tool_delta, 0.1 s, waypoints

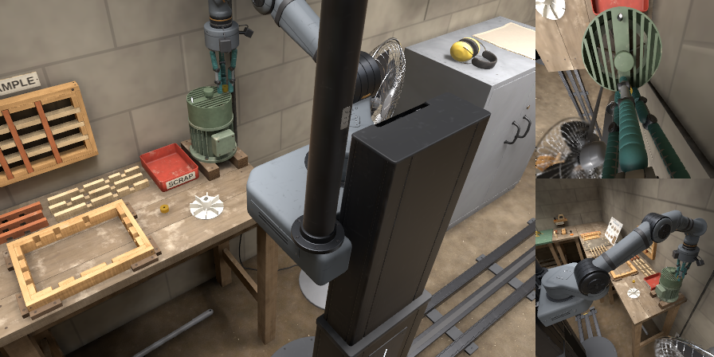R -129 659 1251, 0 100 1, -96 0 28, 24. Base. Camera 915, 1 64 77, 100 -1 0

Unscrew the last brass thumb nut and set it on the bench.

R502499500500500467499 B500500500
